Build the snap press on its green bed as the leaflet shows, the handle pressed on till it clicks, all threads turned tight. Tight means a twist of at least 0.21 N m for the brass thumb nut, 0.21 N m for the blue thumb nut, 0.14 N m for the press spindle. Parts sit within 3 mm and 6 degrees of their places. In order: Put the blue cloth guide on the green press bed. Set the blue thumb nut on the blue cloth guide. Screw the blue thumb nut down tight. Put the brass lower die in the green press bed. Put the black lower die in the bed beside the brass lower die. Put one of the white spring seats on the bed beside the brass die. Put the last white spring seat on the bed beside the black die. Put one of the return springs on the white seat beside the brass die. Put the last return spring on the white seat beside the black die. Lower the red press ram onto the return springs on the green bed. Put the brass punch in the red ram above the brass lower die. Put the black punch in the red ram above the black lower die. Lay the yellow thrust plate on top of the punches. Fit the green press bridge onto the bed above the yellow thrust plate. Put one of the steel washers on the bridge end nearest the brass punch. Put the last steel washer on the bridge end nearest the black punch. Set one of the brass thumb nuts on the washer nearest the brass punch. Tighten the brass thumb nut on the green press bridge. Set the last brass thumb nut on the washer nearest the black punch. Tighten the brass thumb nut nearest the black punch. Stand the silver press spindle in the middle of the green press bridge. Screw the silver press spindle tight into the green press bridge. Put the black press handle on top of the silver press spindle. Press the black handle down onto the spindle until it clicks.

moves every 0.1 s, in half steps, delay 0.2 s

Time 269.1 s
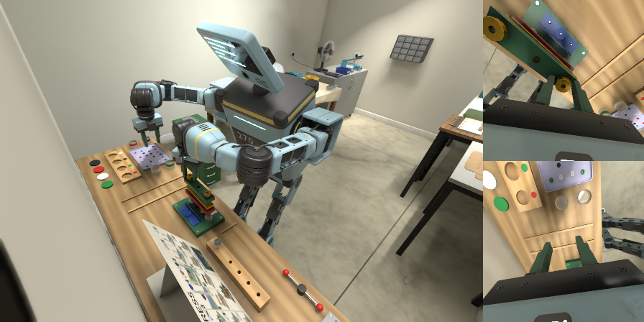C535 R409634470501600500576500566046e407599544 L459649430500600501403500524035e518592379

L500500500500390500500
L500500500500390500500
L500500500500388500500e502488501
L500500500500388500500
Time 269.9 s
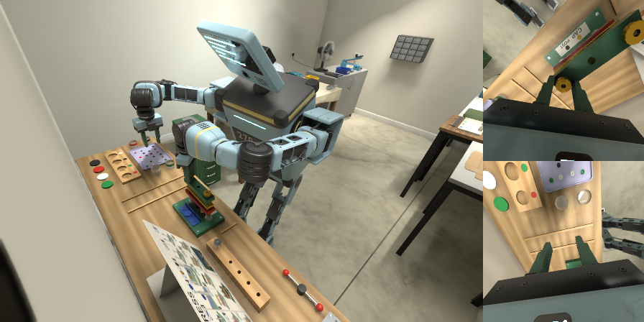C535 R409635470501600500576499566046e407598544 L459649430500600501488501401035e518590380

L500500500500390500500e502484501
L500500500500390500500
L500500500501388498500
L500500500501388498500
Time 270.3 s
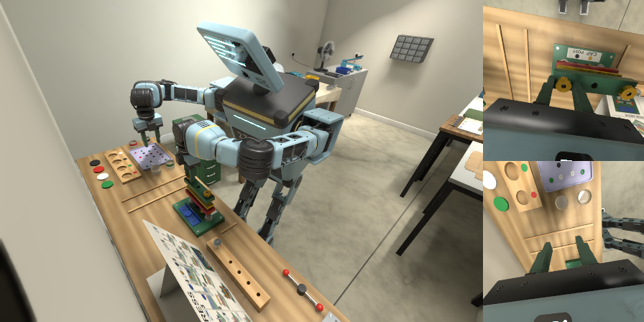C535 R409635470501600500576500566046e407598544 L459649430500600501567501426035e518587380

L500500500500390500500
L500500500500390500500
L500500500500396500500
L500500500500436500500
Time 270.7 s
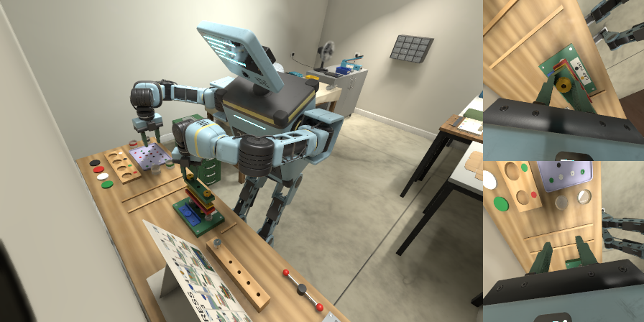C535 R409635470501600500576500566046e407598544 L459649430500600501600500501035e518585380

L500500500500478500500
hold
hold
L500500500500548500488
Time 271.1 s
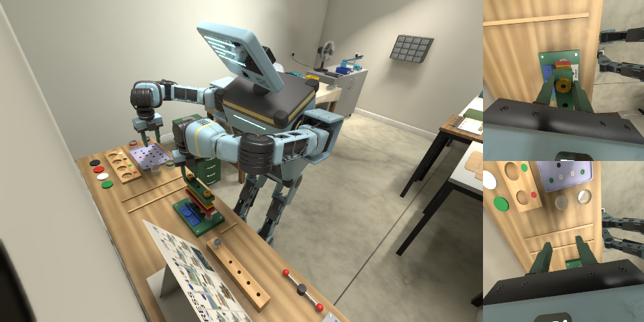C535 R409635470501600500576500566046e407598544 L459649430500600501592500540035e518584380

L500500500500594500500
L500500500500610500500
L500500500500612500500
L500500500500612500495
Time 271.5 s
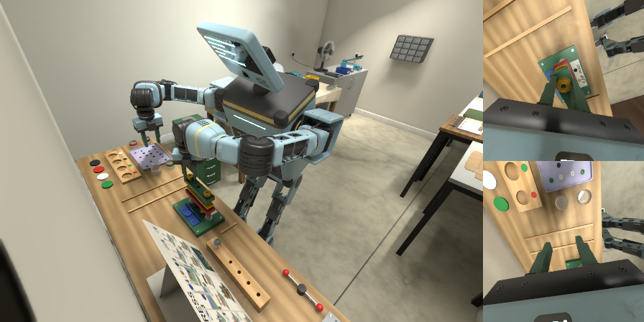C535 R409635470501600500576500566046e407598544 L459649430500600501600500495027e518585380

L500500500500610500500
L500500500500610500500
L500500500500612500500e500502500
L499500502500612500500
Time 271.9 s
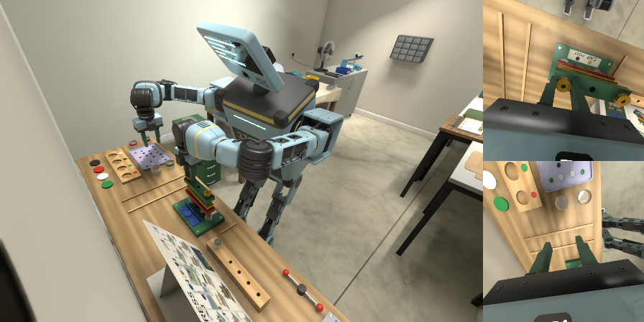C535 R409635470501600500576500566046e407598544 L459649430500600501562501422027e518588380

L499500502502612501500
L499502502502610501500
L499502502502610501500
L499502502502612501500
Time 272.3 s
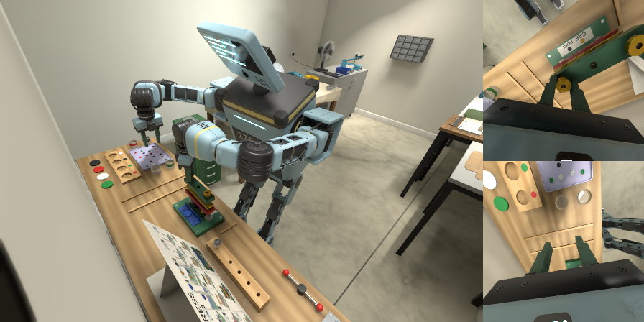C535 R409634470501600500576500566046e407598544 L459649430500600501482501402027e518589380

L499502502502612501500
L499502502502612501500
L499502502500612500500
L499502502500610500500
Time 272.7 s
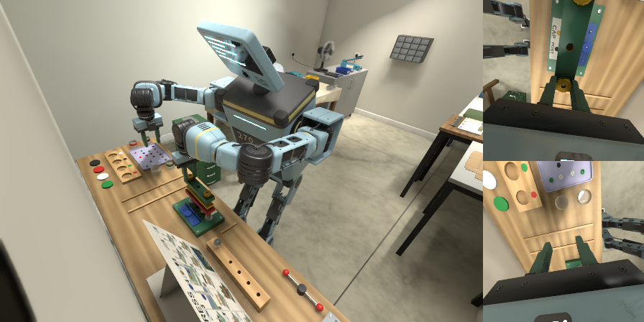C535 R409635470501600500576500566046e407598544 L459649430500600501414501448027e518591379

L499502502502610501500
L499502502502612501500
L499502502500612500500
L499502502500612500500e500498500
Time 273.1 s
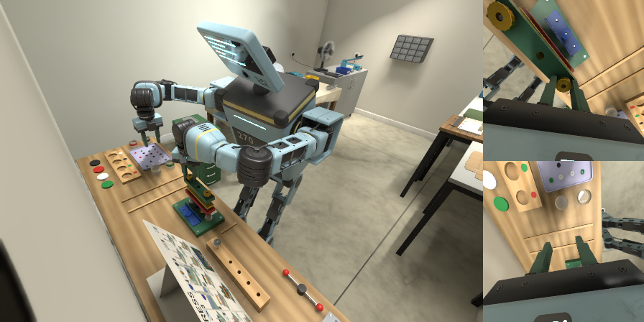C535 R409635470501600500576500566046e407598544 L459649430500600501404500530027e518593379

L499502502502612501500
L500502500502610501500
L500502500500610500500
L500502500500612500500
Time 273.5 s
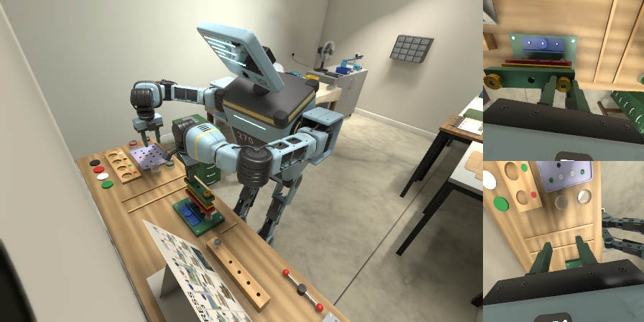C535 R409635470501600500576500566046e407598544 L459649430500600501459499591027e518593379

L500500500500596500510
L500500500500516500508
L500500500500434500500
L500500500500396500500
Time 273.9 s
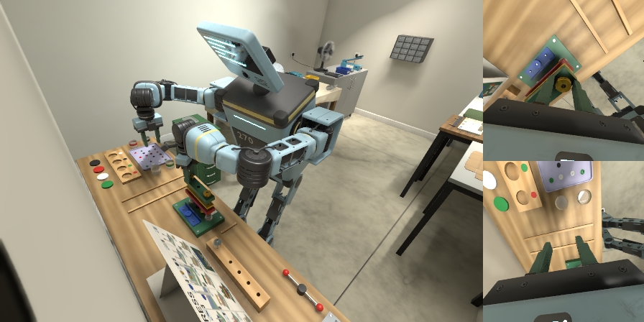C535 R409635470501600500576500566046e407598544 L459649430500600501528499596035e518594379

L500500500500388500500
L500500500500390500500e500490500
L500500500500390500500
L500500500500388500500
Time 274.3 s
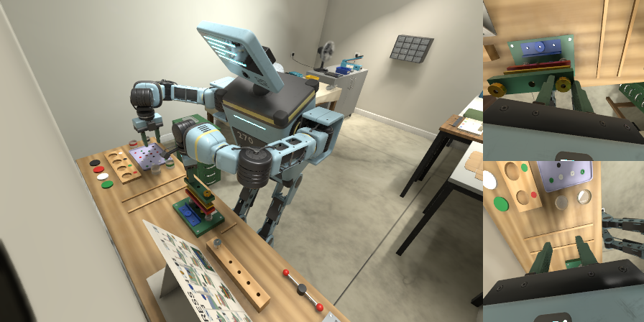C535 R409635470501600500576500566046e407598544 L459649430500600501454499589035e518594379

L500500500500388500500
L500500500500390500500
L500500500500390500500
L500500500500388500500
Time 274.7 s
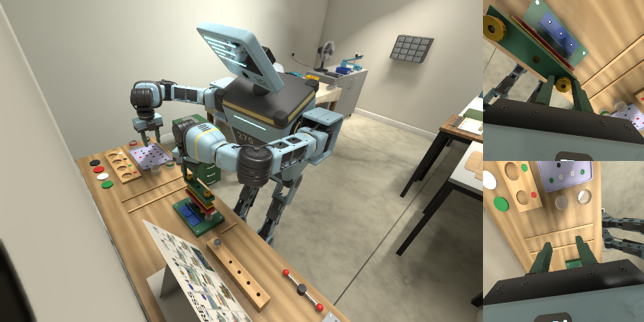C535 R409634470501600500576500566046e407598544 L459649430500600501403500524035e518593379

L500500500500388500500
L500500500500390500500
L500500500500390500500e502486501
L500500500500388500500
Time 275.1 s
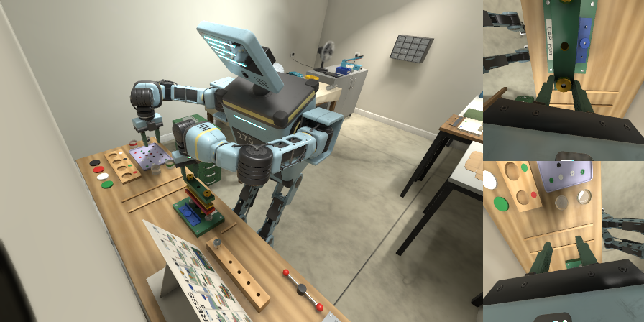C535 R409634470501600500576500566046e407598544 L459649430500600501418501443035e518592379

L500500500500388500500
L500500500501390498500
L500498500501390498500
L500500500500388500500
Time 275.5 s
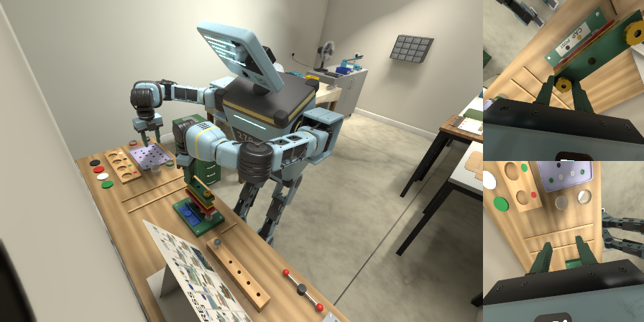C535 R409635470501600500576500566046e407598544 L459649430500600501489501401035e518590380

L500500500500388500500
L500500500500390500500
L500500500498390499500
L500500500499388497500e501484503
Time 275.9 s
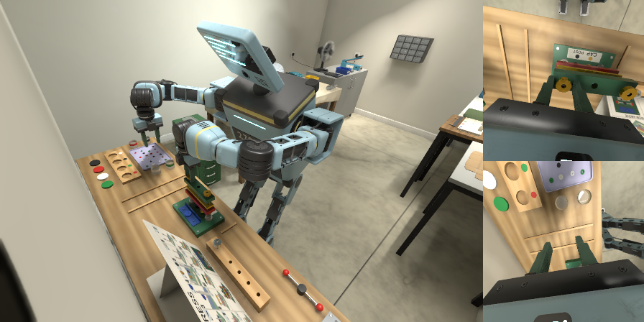C535 R409635470501600500576500566046e407598544 L459649430500600502567501426035e518588380

L500500500500388500500
L500500500500390500500
L500500500500398500500
L500500500500436500500
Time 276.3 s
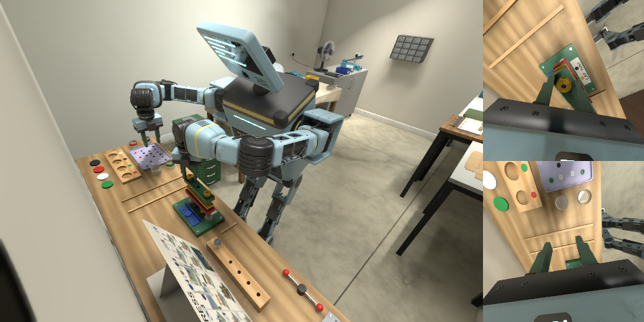C535 R409635470501600500576500566046e407598544 L459649430500600501600500501035e518585380

L500500500500478500500
hold
L500500500500500500500
hold
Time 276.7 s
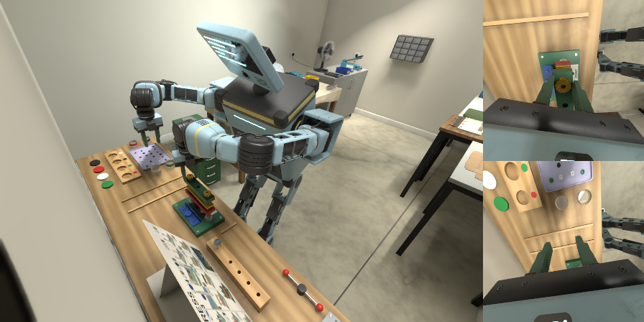C535 R409634470501600500576500566046e407598544 L459649430500600501592500539035e518584380

L500500500500508500488
L500500500500548500500
L500500500500590500500
L500500500500606500500
L500500500500610500500
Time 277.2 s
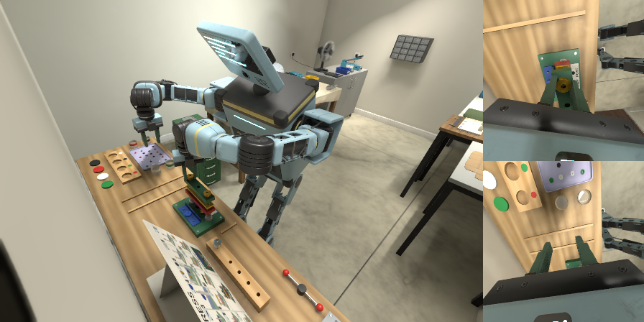C535 R409635470501600500576500566046e407598544 L459649430500600501597500525026e518584380

L500500500500612500497
L500500500500612500500
L500500500500610500500
L500500500500610500500
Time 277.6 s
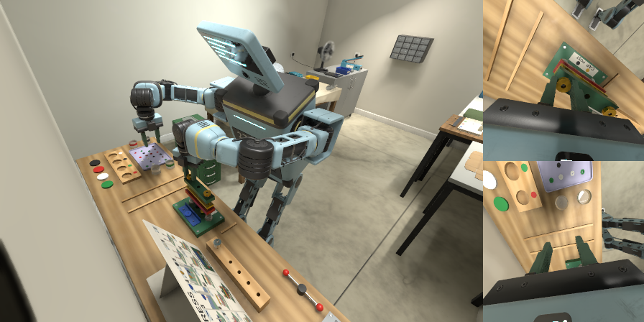C535 R409635470501600500576500566046e407598544 L459649430500600501583500445025e518587380

L499500502500612500500e500502500
L499500502500606500500
L499500502502580501500
L499500502502552501500
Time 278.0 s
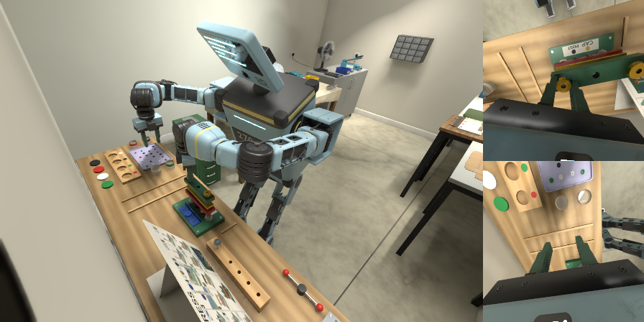C535 R409635470501600500576500566046e407598544 L459649430500600501514501401025e518589380

L499500502500540500500
L499500502500538500500
L499500502500536500500
L499500502500540500500
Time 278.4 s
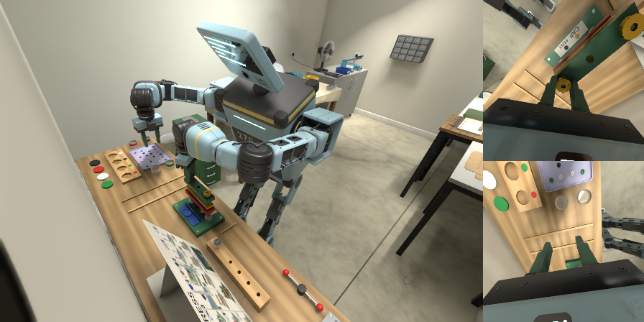C535 R409634470501600500576500566046e407598544 L459649430500600501467501406025e518590379

L499500502502568501500
L499500502502596501500
L499502502500608500500
L499502502500612500500
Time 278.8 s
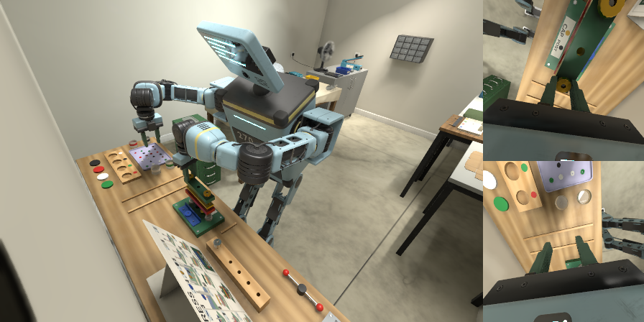C535 R409635470501600500576500566046e407598544 L459649430500600501434501425025e518591379

L499502502500612500500
L499502502502610501500
L499502502502612501500
L499500502500612500500
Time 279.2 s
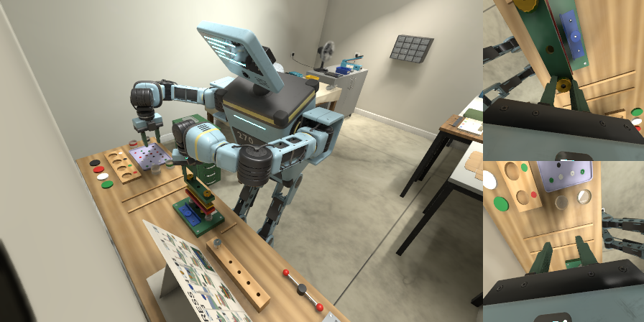C535 R409634470501600500576500566046e407598544 L459649430500600501400500499025e518593379

L499500502500610500500e500498500
L499500502500610500500
L500500500500612500500
L500500500502608501500
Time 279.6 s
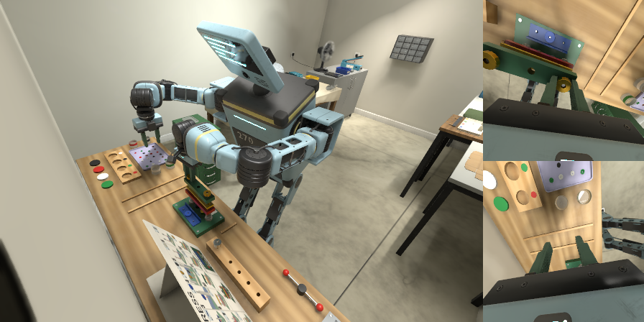C535 R409635470501600500576500566046e407598544 L459649430500600501433499574025e518593379

L500500500500470500500
hold
L500500500498454499494
hold
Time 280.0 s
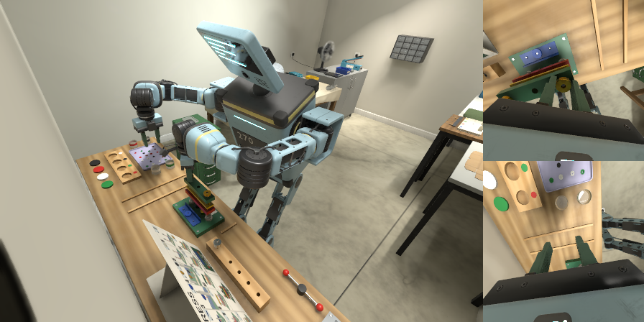C535 R409634470501600500576500566046e407598544 L459649430500600501475499597028e518594379

hold
L500500500500514500492
L500500500500528500500
L500500500500534500500
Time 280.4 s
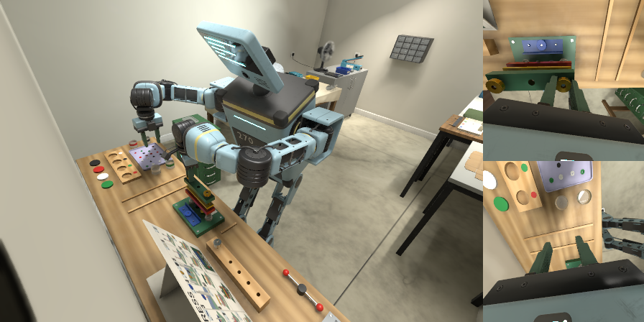C535 R409635470501600500576500566046e407598544 L459649430501600501456500590025e517594379

L502500501500532500500
L502500501500520500500
hold
hold
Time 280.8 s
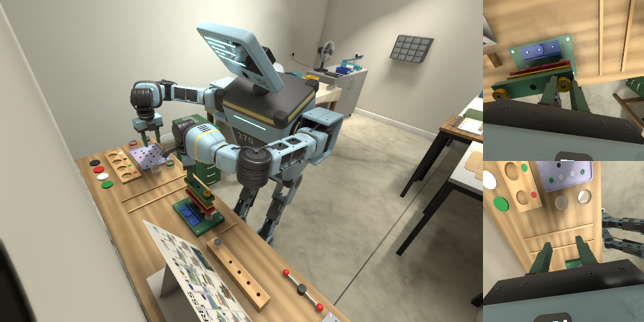C535 R409635470501600500576500566046e407598544 L459649430500600501475500597026e517594379

L499500502500504500510
hold
L500500500
hold
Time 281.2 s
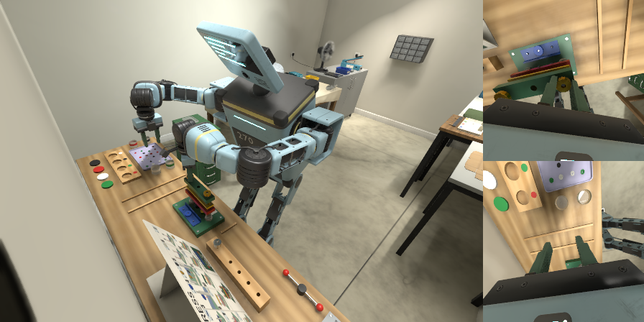C535 R409635470501600500576500566046e407598544 L459649430500600500477500597029e517594379

L501496498
L501474498
L503452492500492500505
L516448468500464500500
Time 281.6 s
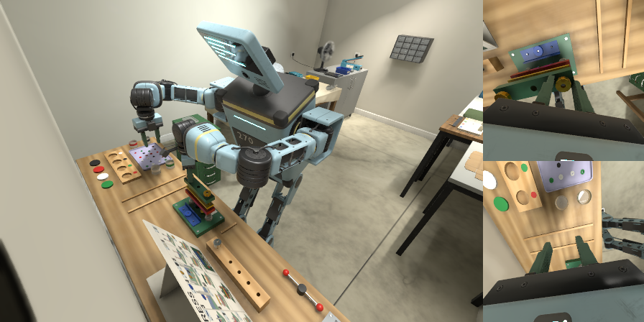C535 R409635470501600500576500566046e407598544 L459649430500600501479500598035e517594379

L532460440500432500500
L542486420502414501500
L545510412500406500500e570496443
L545520412500402500500
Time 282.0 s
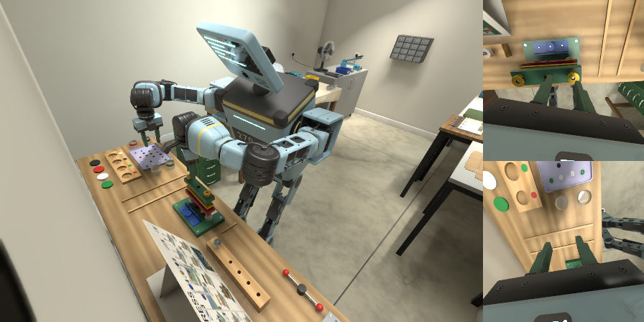C535 R409635470501600500576500566046e407598544 L462639423500600500453500588040e523589375

L546520415500400500500
L547522413500400500500
L546522411500402500500
L548522412500402500500
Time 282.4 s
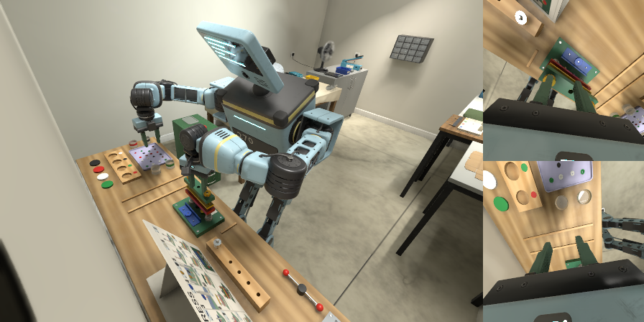C535 R409635470501600500576500566046e407599544 L472642404500600501406499534040e539589363

L547524413500402500500e568502475
L545532417500404500500e566510479
L540542424500412500500e559518483
L530560443499436497500
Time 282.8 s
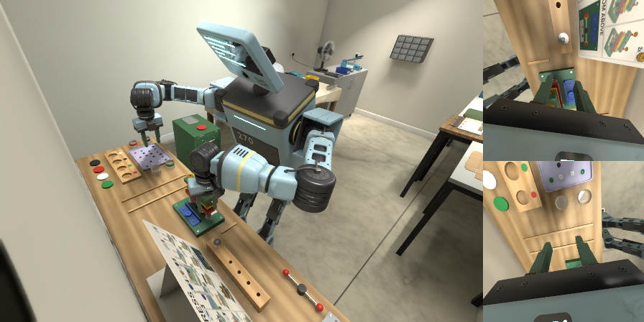C535 R409634470501600500576500566046e407598544 L483647384499600501409500460040e555591356

L517568466498460499500
L508560484500482500500
L502538497
L500520500
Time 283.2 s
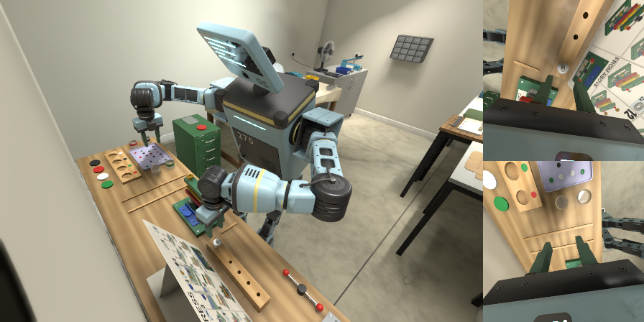C535 R409634470501600500576500566046e407599544 L489660371500600500440500420040e564597353

L499508502
hold
hold
hold
